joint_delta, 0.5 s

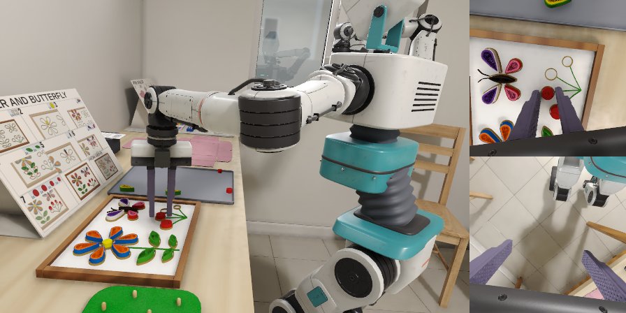R joints -16 138 45 123 -42 80 -125, 312 -203 274, 0 0 -100, 0 100 0, 128. L joints 109 111 -113 112 -98 88 -24, 264 544 32, 0 0 -100, -44 -90 0, 28. Torso joints 320. Base. Camera -318 856 370, 71 -65 -28, -65 -75 9

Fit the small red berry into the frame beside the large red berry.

R499500499501499499500500 L523458523609532553597497
